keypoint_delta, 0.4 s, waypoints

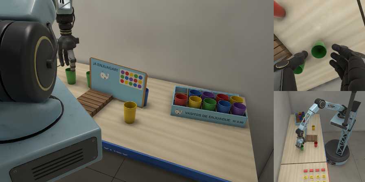R -363 467 1117, 1 100 0, -54 0 84, 75, tips 0 -50 176, 30 48 178, 0 48 178, -30 48 178. Base. Camera 584, 3 49 87, 100 -5 0

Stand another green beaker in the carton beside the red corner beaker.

R501508498497501505501500498t500501500i500499500m500500500r500499500 B500500500
